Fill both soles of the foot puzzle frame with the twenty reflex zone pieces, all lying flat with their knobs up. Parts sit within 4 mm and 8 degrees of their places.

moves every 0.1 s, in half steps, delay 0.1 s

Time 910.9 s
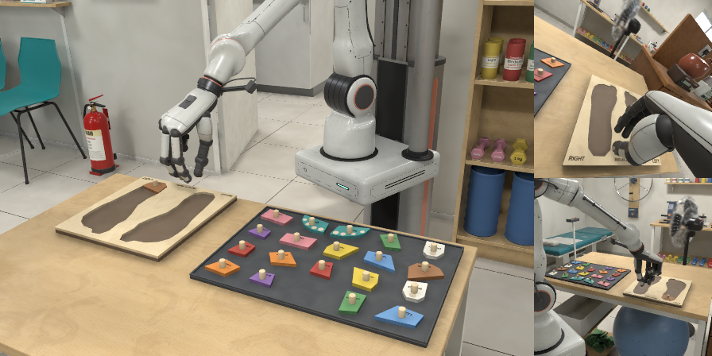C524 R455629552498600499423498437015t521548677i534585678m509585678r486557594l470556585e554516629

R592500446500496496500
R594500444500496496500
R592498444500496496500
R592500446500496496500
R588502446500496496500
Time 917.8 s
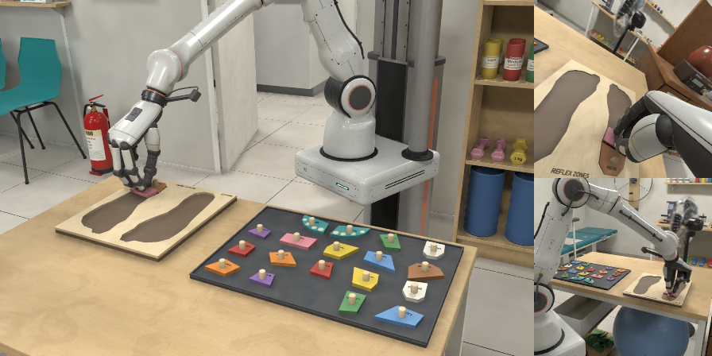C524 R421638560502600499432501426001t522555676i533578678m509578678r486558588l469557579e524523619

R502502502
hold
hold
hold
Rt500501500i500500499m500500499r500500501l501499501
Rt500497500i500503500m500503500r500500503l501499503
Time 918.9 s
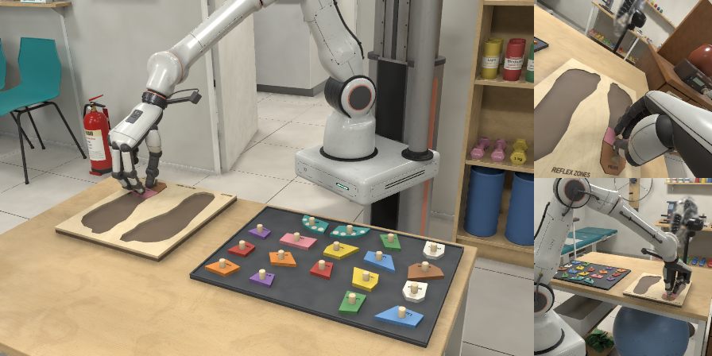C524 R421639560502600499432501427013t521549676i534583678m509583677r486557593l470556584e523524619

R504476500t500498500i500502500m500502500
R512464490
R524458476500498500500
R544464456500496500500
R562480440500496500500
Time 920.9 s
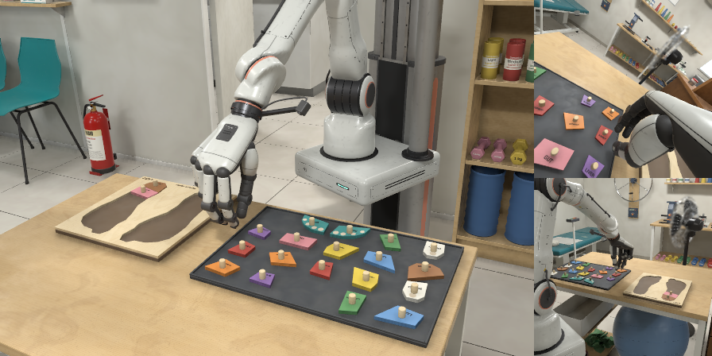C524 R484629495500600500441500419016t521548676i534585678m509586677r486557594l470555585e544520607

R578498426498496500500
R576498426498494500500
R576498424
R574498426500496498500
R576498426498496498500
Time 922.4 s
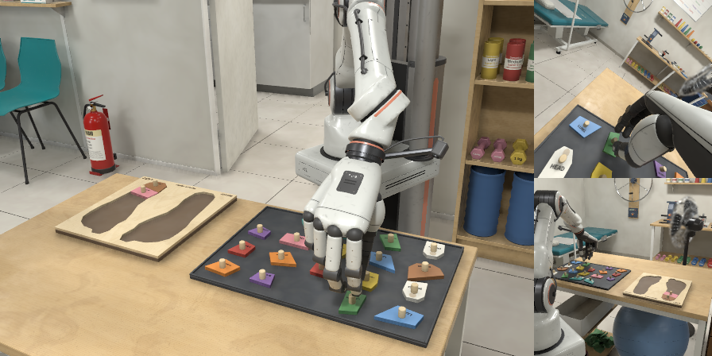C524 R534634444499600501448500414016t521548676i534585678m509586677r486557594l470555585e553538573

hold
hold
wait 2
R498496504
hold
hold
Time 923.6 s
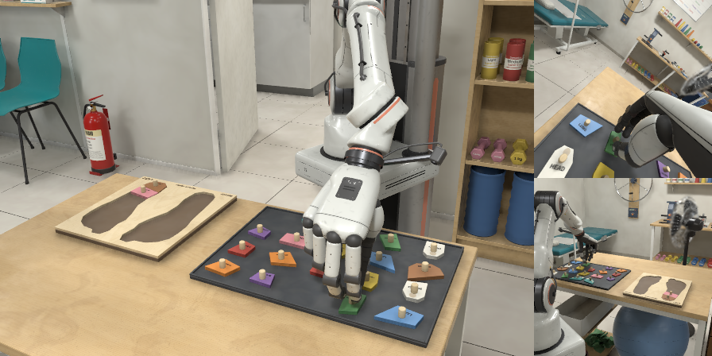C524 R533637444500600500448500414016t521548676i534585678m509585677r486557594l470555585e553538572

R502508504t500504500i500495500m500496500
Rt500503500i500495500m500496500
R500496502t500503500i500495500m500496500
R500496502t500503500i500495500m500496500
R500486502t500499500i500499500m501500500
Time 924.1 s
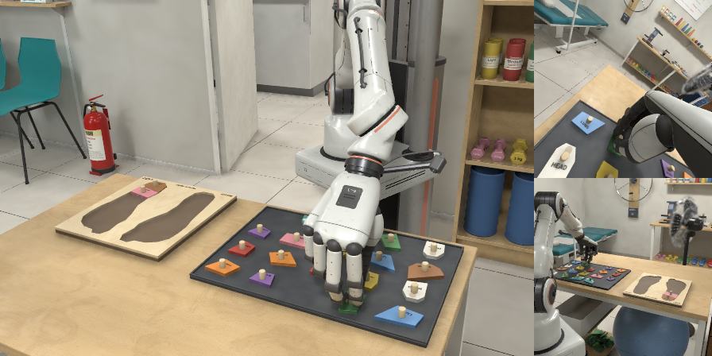C524 R534640444500600500448500414004t521553676i534577678m509579678r486557594l470555585e553539572

R496474504t500502499i499499499m500500499r500500498l500500498
R488460512t500503499r500500496l501500496
R476454526t500505499i500498499m500498499r500500496
R454458544500502500500i500498500r500501497l501501497
R436472560500504500500r500501498l500501498
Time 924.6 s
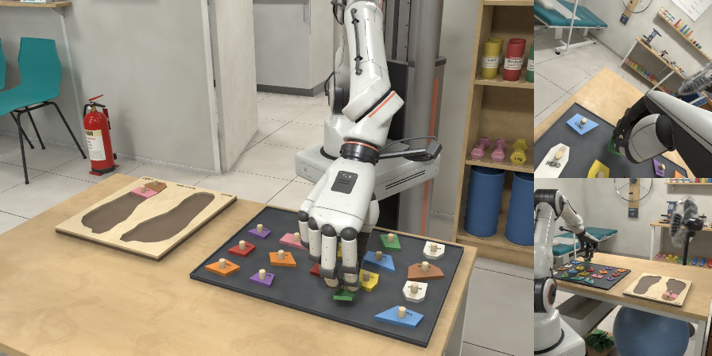C524 R531632446500600500448500414002t521554676i534576678m509579677r486557590l470556582e552536576

R424488568500504500500m500497500r500501498
R418494574500504500500t500503499
R418498576502504500500
R418498574502504500500
R418498574502504500500
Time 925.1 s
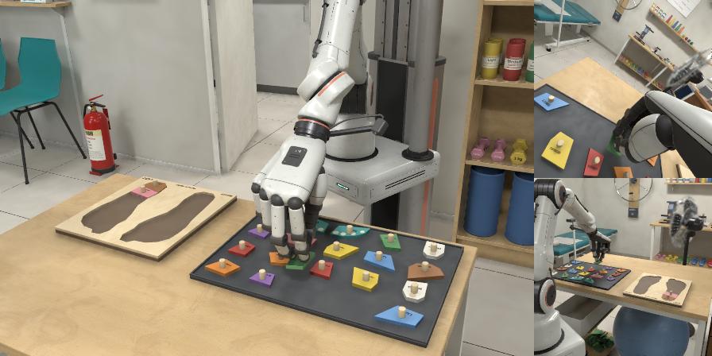C524 R510629464500600499445499416002t521554676i534575678m509578678r486558588l470557580e547527589

R416498576500506500500
R418498576
R418498576502504502500
R418496574502504502500
R418496574502504500500
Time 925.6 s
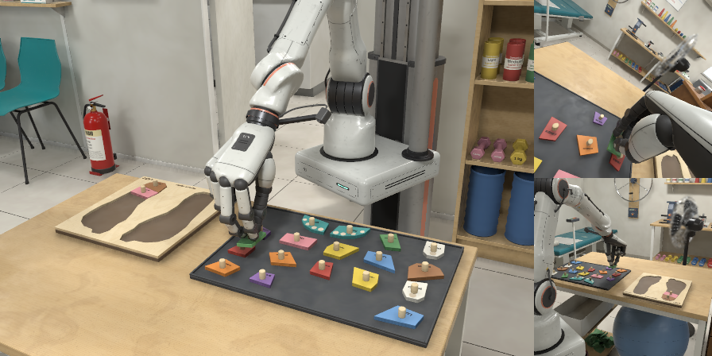C524 R488629484500600499442499418002t521554676i534575678m509578678r486558588l470557580e543523601

R416498576502506500500
R416498576
R418498576500504502500
R418498576500504502500
R416498576502504500500
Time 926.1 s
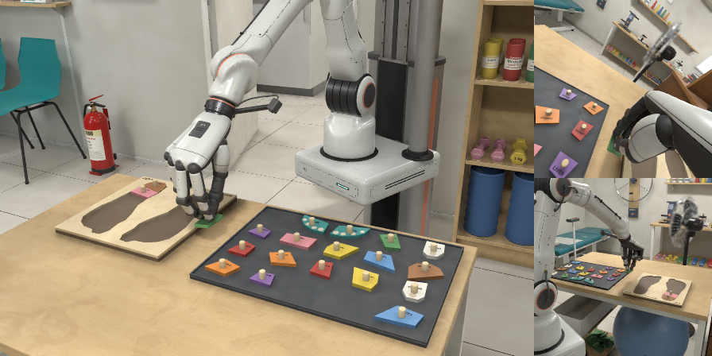C524 R465629504500600499439499421002t521554676i534575678m509578678r486558588l470557580e539521608

R418498576502506500500
R418498576
R418498576502504502500
R418498576502504502500
R418500576500504502500t501503499m499498498
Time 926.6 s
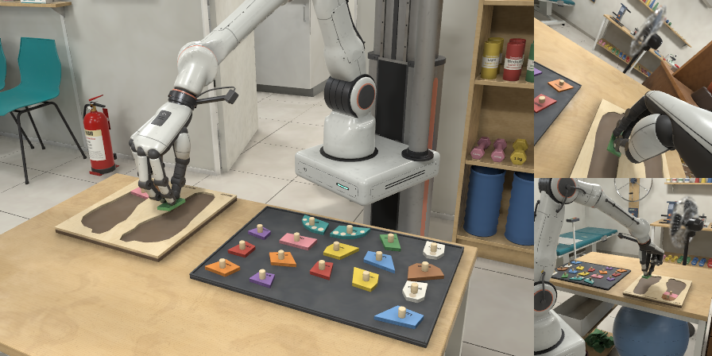C524 R443629525500600499436500423002t521554676i534575678m509578678r486558588l470557580e533521612

R418498576500504502500
R418498576502506500500
R428502568502506500500
R436508560
R448516548500504502500
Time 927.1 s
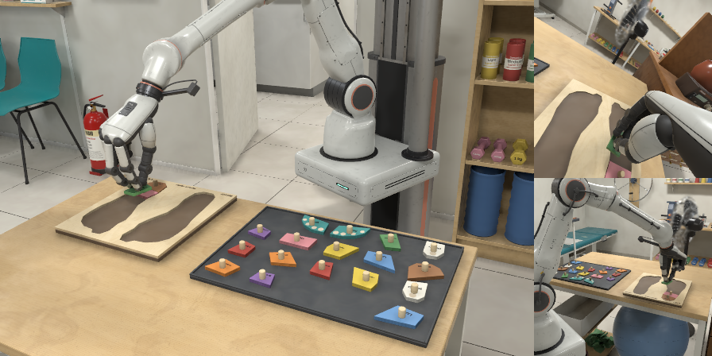C524 R421629544501600500433500426001t522554676i534575678m508578677r486558588l470557580e524524615

R464524536
R480524522
R492520510
R498512502
hold
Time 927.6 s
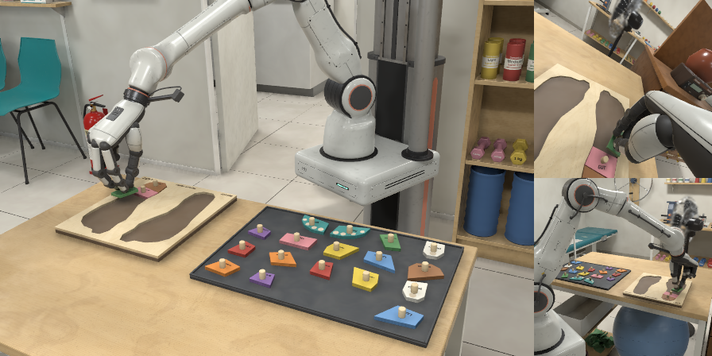C524 R412635553500600499432500427001t522554676i534575678m508578677r486558588l470557580e517527615

hold
hold
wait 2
R504498500
hold
hold
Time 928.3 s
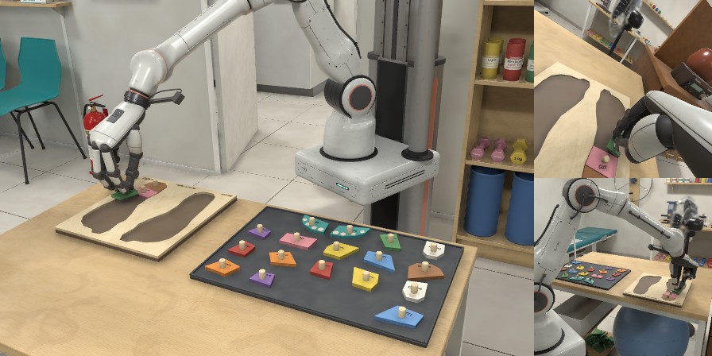C524 R412636553500600500432500427001t522554676i534575678m508578677r486558588l470557580e517527615

hold
R500500500498492500500
R500500502498484500500t499503499m501499500
R500500502496480500500
R500502502496480498500
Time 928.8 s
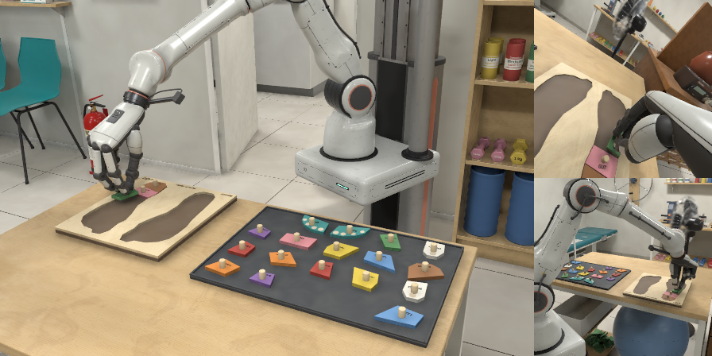C524 R412636552500600499436499423001t522554676i534575678m509578677r486558588l470557580e516528615

R500508502498488498500
R500512502t499502500
R500508504t500501500i500499500m500499500
R500504506t500499500i500501500m500501500
Ri500502500m500502500
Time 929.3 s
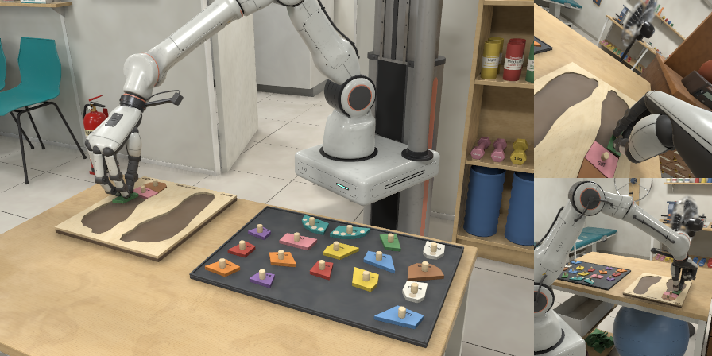C524 R411638553501600497444498417002t522554677i534575678m509578678r486558588l470557580e513529616

Rt500498500i500502500m500502500
Rt500497500i500503500m500503500
Rt500496500i500504500m500503500
Rt500498500i500505500m500503500r500500502l500500501
Ri500505500r500500503l500500502
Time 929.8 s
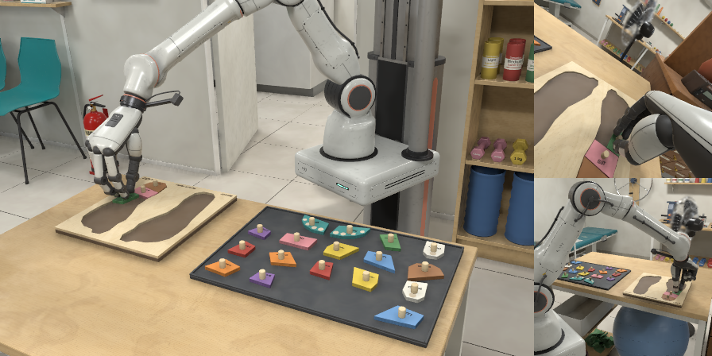C524 R411639553501600497444498417009t521550676i534579678m509582678r486558588l470557580e513529616

R502490500i500503500l500500502
R502478500t500499500i500502500m500501500r499500503l500500502
R510466494500502500500i500502500l500500502
R522460484i500501500m500501500r500499502
R542464466500504500500t500499500r500499502l501499501
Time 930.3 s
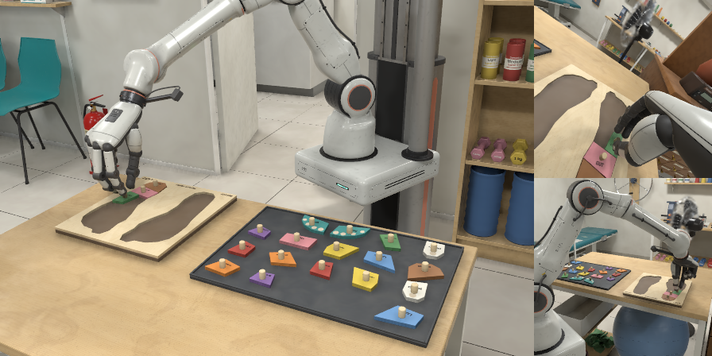C524 R412635552501600497443498418014t521549676i534584678m509584678r486558592l469557583e515528616

R560476450500506500500l501499501
R574488440l501499501
R578494436502504500500
R578498436502506500500
R580498434500506500500
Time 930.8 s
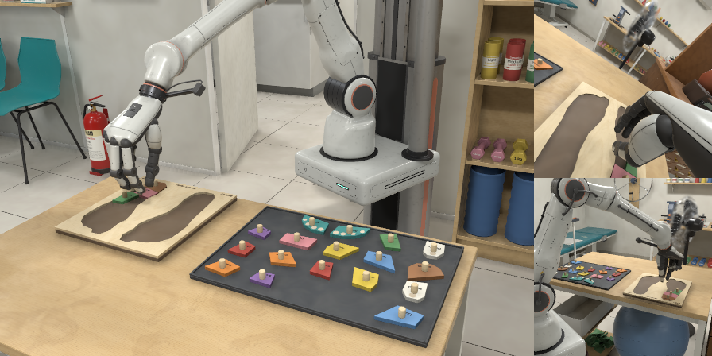C524 R428629539501600498440499420016t521548676i534585678m509585678r486557594l470555584e527523615

R582498434500504500500
R580496436500504500500
R580498434500506500500
R582498434500506500500
R582498434500506498500
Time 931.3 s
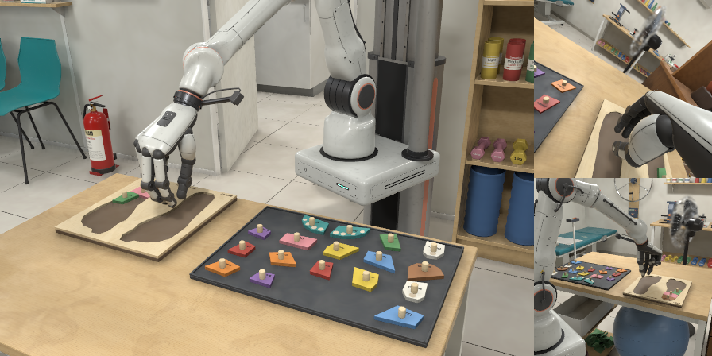C524 R450629521500600499435499424016t521548676i534585678m509585678r486557594l470555584e536520612

R580498434500506498500
R580498434
R580498436500504500500
R574500440500506500500
R566502446500506498500
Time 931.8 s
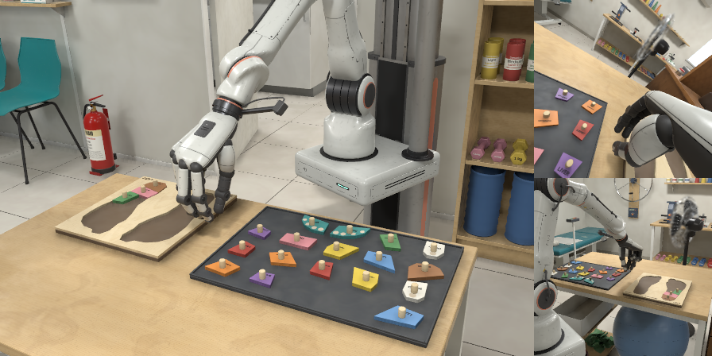C524 R471629502499600500431500427016t521548676i534585678m509585678r486557594l470555584e542520608

R556508456498504498500
R544514468498504500500
R528518480
R514518490
R506510498
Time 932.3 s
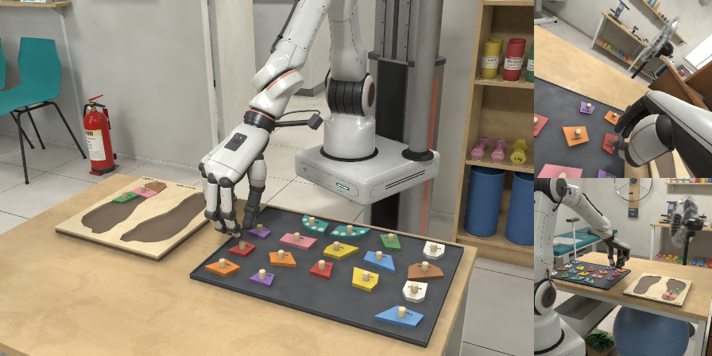C524 R485633491499600500428499430016t521548676i534585678m509585678r486557594l470555584e544522602

R502502502
hold
hold
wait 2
R498498504
hold
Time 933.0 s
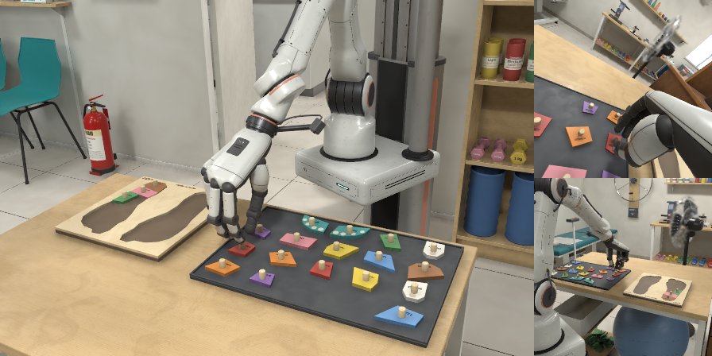C524 R486634490499600500428499430016t521548676i534585678m509585678r486557594l470555584e544522601

hold
hold
R500512502
R502524502t500502500i500496500m500497500
R502526502t500505500i500494500m500495500
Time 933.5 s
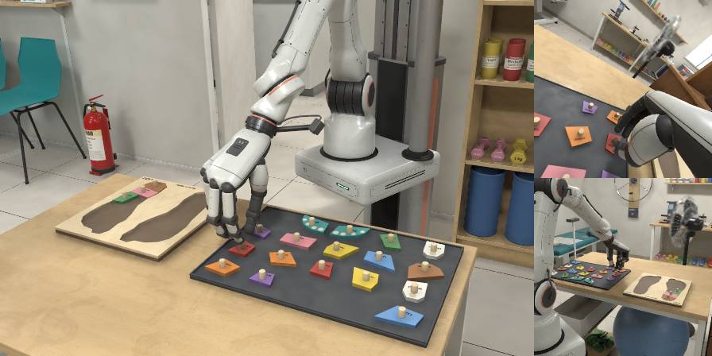C524 R485635491499600500428499430016t521548676i534585678m509585678r486557594l470555584e543522601

R500516502i500494500m500494500
R500508502t500504500i500493500m500494500
Rt500504500i500493500m500494500
Rt500504500m500498500
R500496504t500503499i499498499m499498499r500500499l500500499
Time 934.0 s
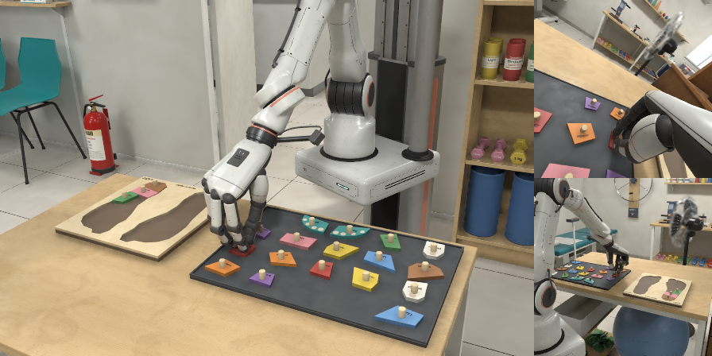C524 R485640490499600500428499430003t522553677i534576679m509577679r486557594l470555584e543523599

R500488504r500501497l500501497
R498474506r500500496
R488460512500498500500m500499499r500501496l501501497
R476454522
R454460540500496498500
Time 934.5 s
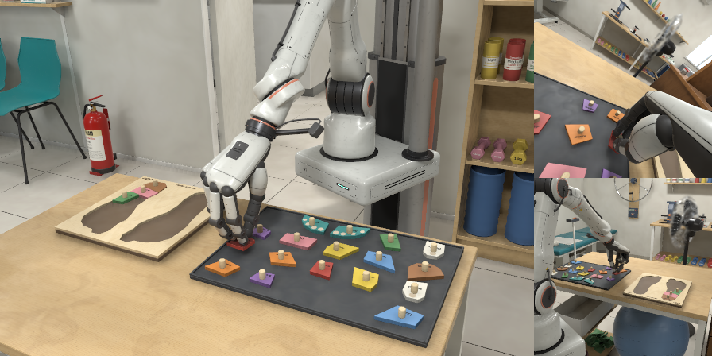C524 R484635492499600500429499430002t521553677i534576679m509577678r486557590l470556581e543522601

R434472556
R424486568500496500500r500501498l500500499
R420494570
R418498572500496500500
R416498572
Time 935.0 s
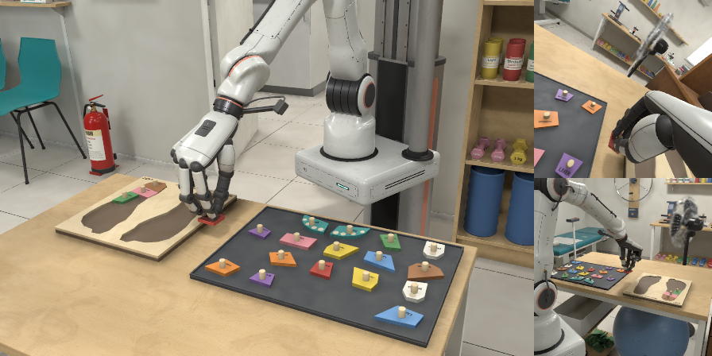C524 R467629506500600500431500428002t521553676i534576679m509577678r486558588l470557579e541520609

R416498574502496502500
R418498572502496502500
R418498572500496502500
R418498572500496502500
R420500572502496502500
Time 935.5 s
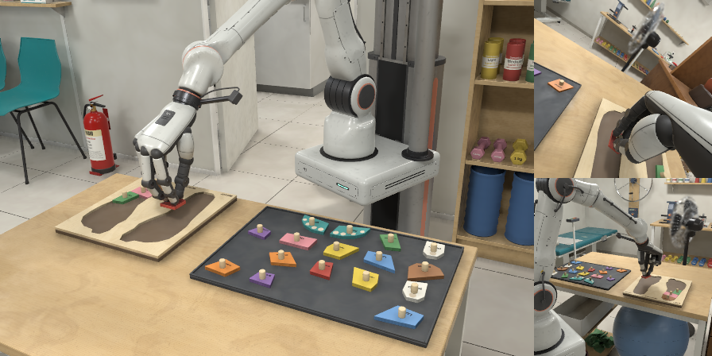C524 R444629525500600500434500425002t521553676i534576679m509577678r486558587l470557579e535521613

R420498572502496502500
R426504566500496500500
R434508558500496502500
R448516546
R464522534500498502500
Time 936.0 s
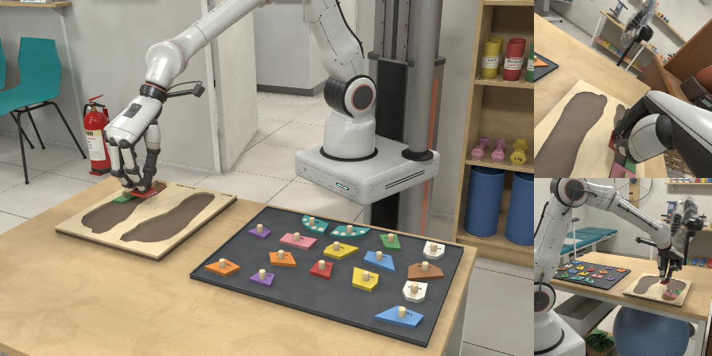C524 R424630543500600500438500422002t521553676i534576679m509577678r486558587l470557579e525524615

R480526520
R492522510
hold
R502502502
hold
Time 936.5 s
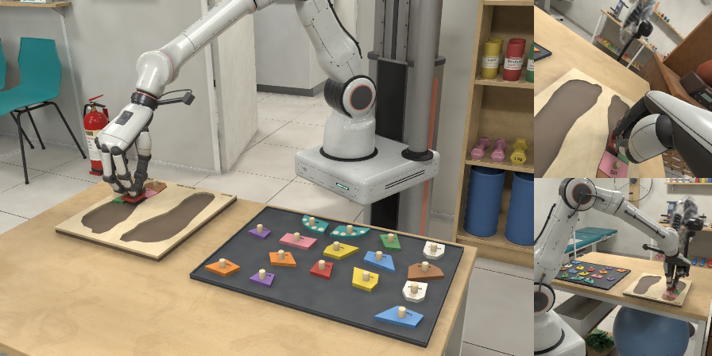C524 R418636548499600500438499421002t521553676i534576679m509577678r486558587l470557579e520526615

hold
hold
hold
R502498500
R502498498
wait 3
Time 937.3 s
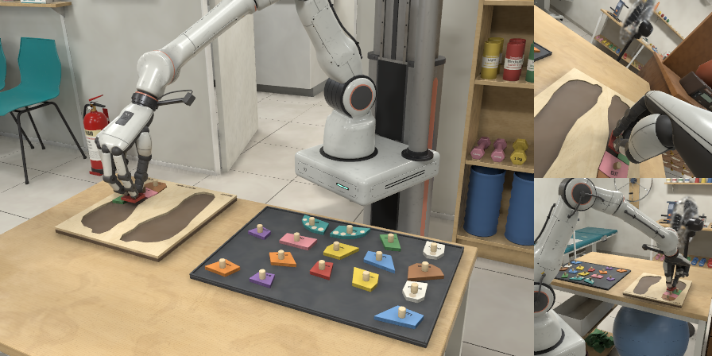C524 R418636548499600500438499421002t521553676i534576679m509577678r486558587l470557579e520526615

R500500500500490498500
R500504500502484496500
R498510502500488498500
R500512502t499502499
R506508506t500501500i500499500m500499500
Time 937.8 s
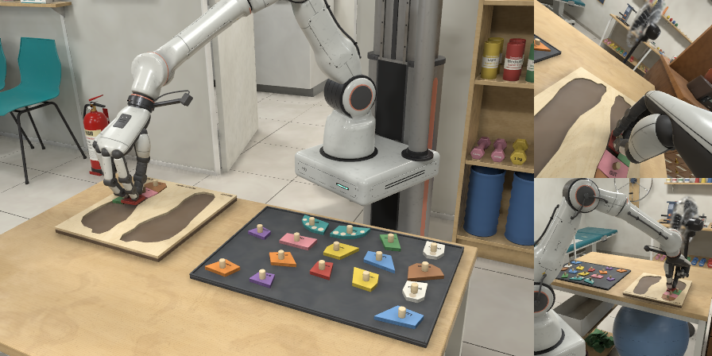C524 R418638548501600500445501416002t521553676i534576679m509577678r486558587l470557579e517527614

R508504508500502500500t500499500i500501500m500501500
Rt500499500i500502500m500502500
Rt500498500i500503500m500502500
R502498502t500497500i500503500m500503500
R502498502t500496500i500504500m500504500
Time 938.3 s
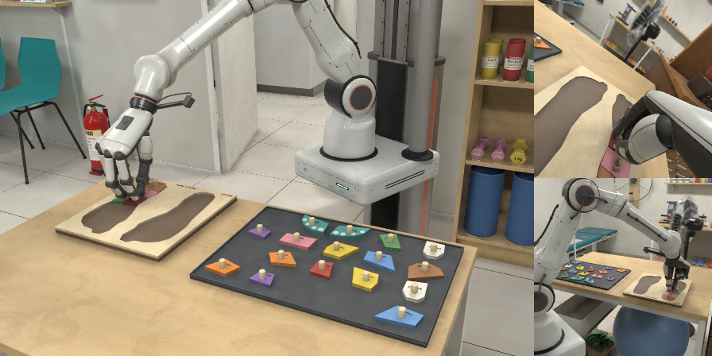C524 R419639548501600500444500417006t521551677i534578679m509579678r486558587l470557579e517527614

Rt500498500i500505500m500504500r500500501l500500501
Ri500505500r500500503l500500502
R500490500i500502500r500498504l501499503
R502478500i500501500m500501500r500499504l501499504
R512466494t500499500i500501500m500502500l500500502
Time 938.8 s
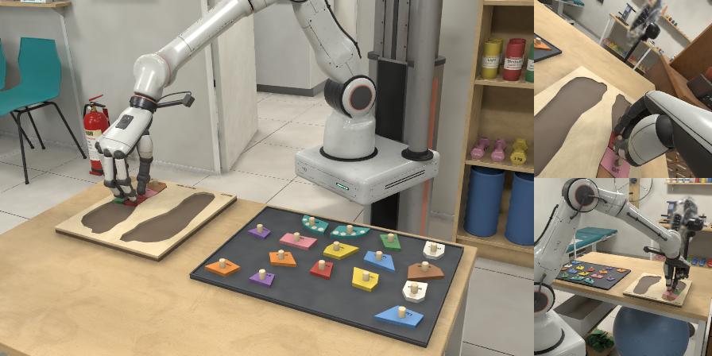C524 R419637548501600500444500417014t521549677i534584679m509583678r486557591l470556582e518527615

R524458484r500500502l500500502
R542462468
R562476452
R576488442
R582494438500498500500
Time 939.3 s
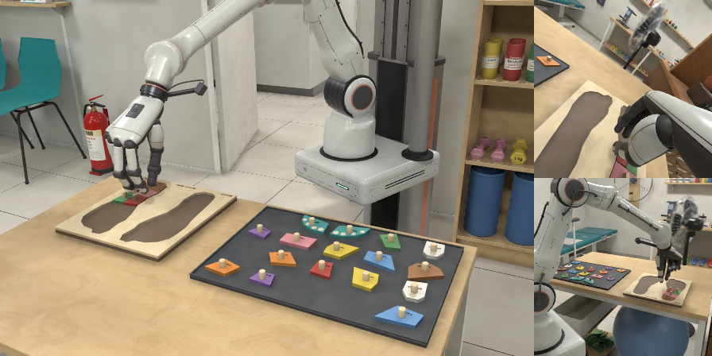C524 R430630540501600500444500417016t521548677i534585679m509585678r486557593l470556584e526523615

R584498436
R584498436
R582498436
R582498436
R584498436
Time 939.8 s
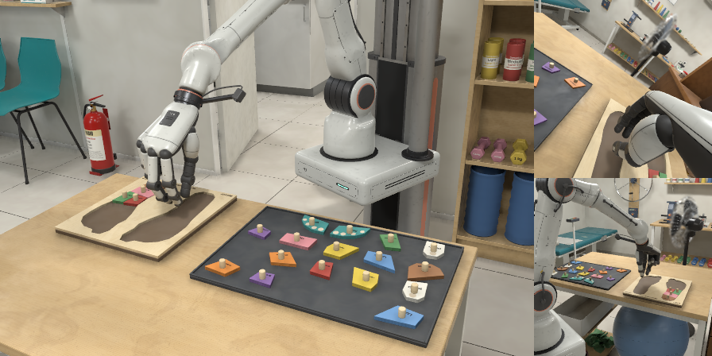C524 R452629522500600501445500417016t521548677i534585679m509585678r486557593l470556584e536520613

R584496436
R584498436
R582498438
R582498438
R584498436
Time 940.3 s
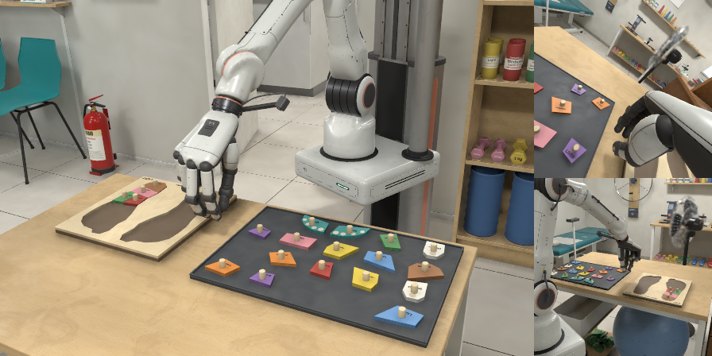C524 R474629504500600501445501417016t521548677i534585679m509585678r486557593l470556584e542520611

R584498436
R582498438498498500500
R576500442
R568502448
R558508458
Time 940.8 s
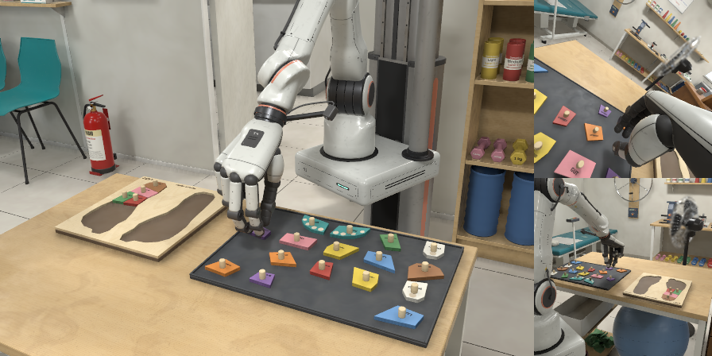C524 R496630487499600501445500416016t521548677i534585679m509585678r486557593l470556584e546521605

R544514468
R528518482
R516518492
R506512498
hold
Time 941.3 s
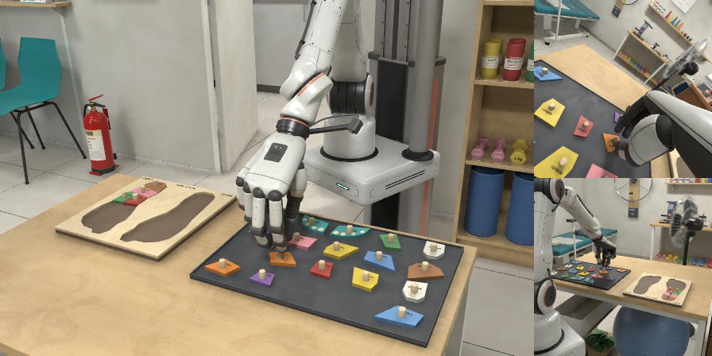C524 R505634480499600501445500416016t521548677i534585679m509585678r486557593l470556584e547523599

hold
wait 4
R498498504
hold
hold
hold
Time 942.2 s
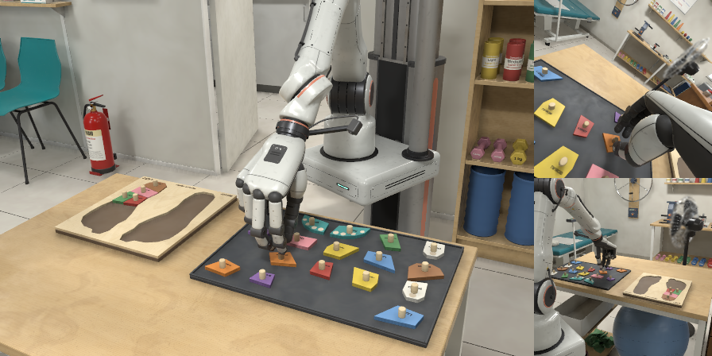C524 R505634480499600500445500416016t521548677i534585679m509585678r486557593l470556584e547523599

R500510502
R500522502t500503500i500495500m500497500
R500526502t500505500i500493500m500494500
R500518502t500505500i500493499
R502508502t500505500i500493499m500494499
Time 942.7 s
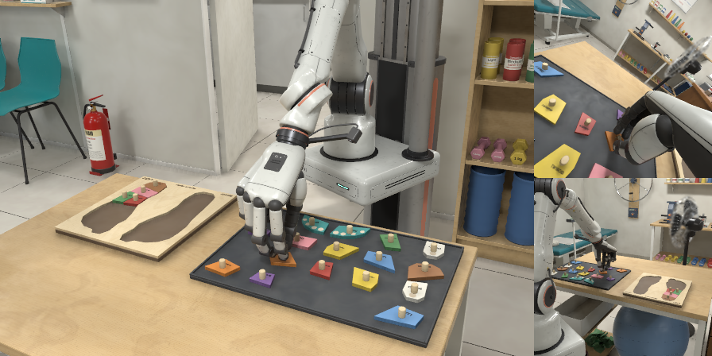C524 R505639480500600500445500416008t521551677i534579679m509581678r486557593l470556584e546524597

R500500502t500504500i500495500m500494500
Rt500502500m500499500
R500496502t501503499i499500499m500499499r500500499l501500499
R500488502r500501497l501500497
R498476504t500505499i499497499m500496499r500500496l501500496
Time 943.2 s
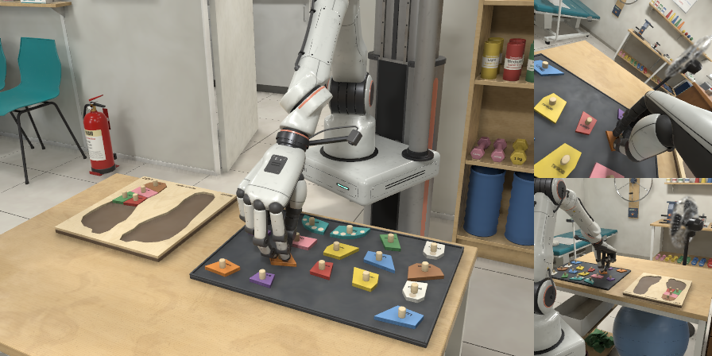C524 R505639480499600500445500416002t521554677i534575678m509578678r486557593l470556584e546524596

R488460510498502500500r500501496
R476454518500504500500l500501498
R452460532500506500500
R434474546500508498500
R420486554500508498500
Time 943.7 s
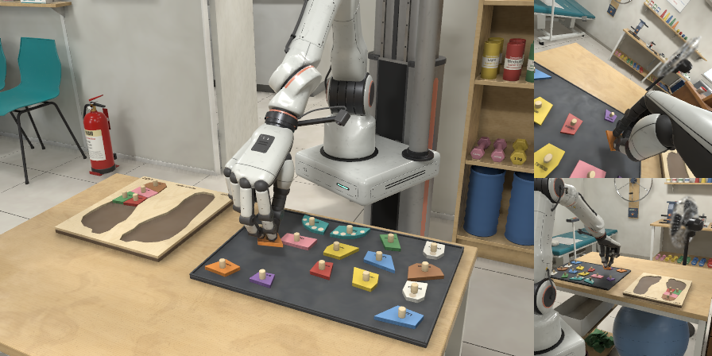C524 R497630485499600500442499418001t521554677i534575678m509577679r486558588l470557580e546522602

R416492556500508500500
R414498558502510502500
R414498558502510502500
R414498558500510502500
R412498558500510502500
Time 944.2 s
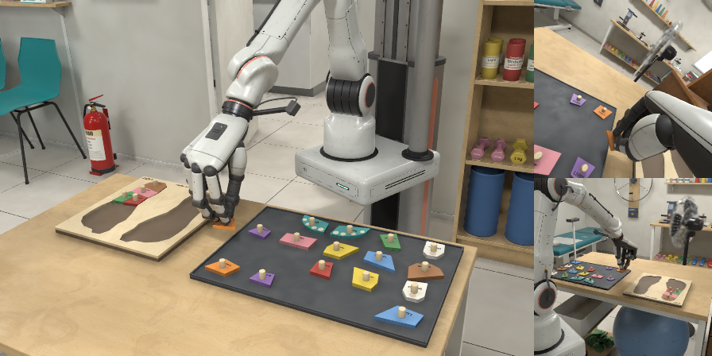C524 R474629500500600500436500423001t521554677i534575678m509577679r486558588l470557580e542521607

R412498558500510500500
R414498558502508500500
R412498560502508502500
R414498558500510502500
R414498558500510502500
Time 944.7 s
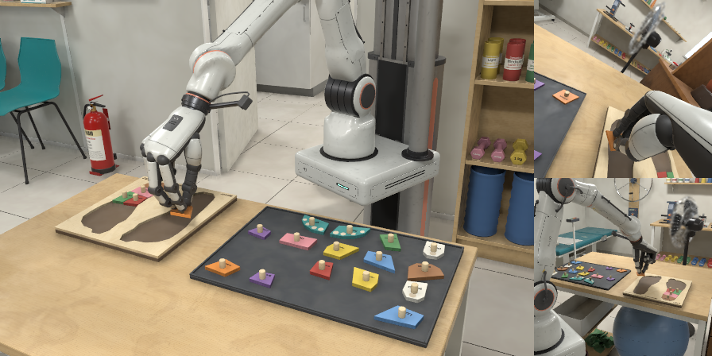C524 R450629516500600500430500429001t521554677i534575678m509577679r486558588l470557580e536521609

R414498558500510502500
R412498560500510502500
R416500558502510502500
R422502554502510502500
R432508548500508502500
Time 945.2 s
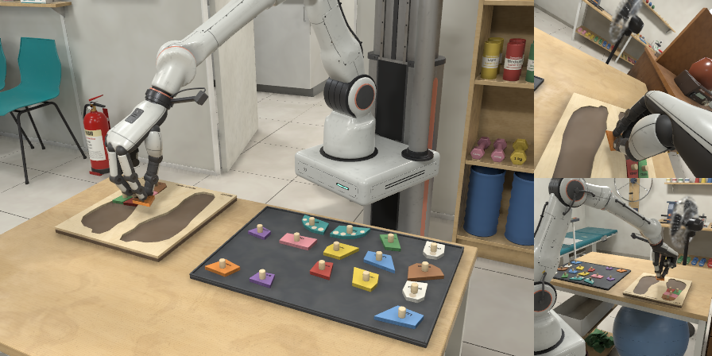C524 R426629531501600500423500436001t521554677i534575678m509577679r486558588l470557580e527524610

R446516538500508502500
R460522526
R478524514
R492520508500502504500
R500510502
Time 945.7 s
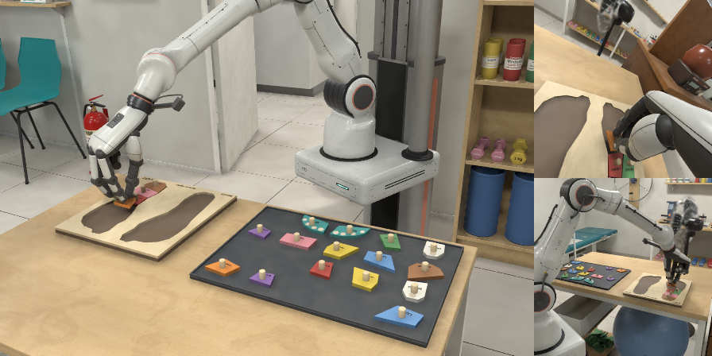C524 R415635539501600500421500439001t521554677i534575678m509577679r486558588l470557580e519527610

R502502500
hold
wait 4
R502498500
hold
hold
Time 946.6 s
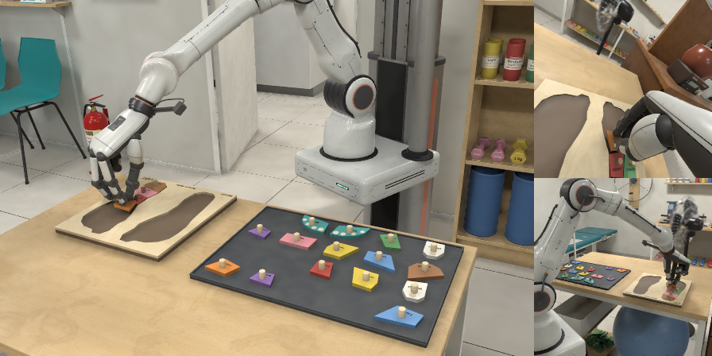C524 R415636538499600500420499440001t521554677i534575678m509577679r486558588l470557580e519527609

R502498502
hold
R500500500502498500500
R500502500504498500500
R500506500504498500500
R502510500
R502512502t500502499i500499499m500499499
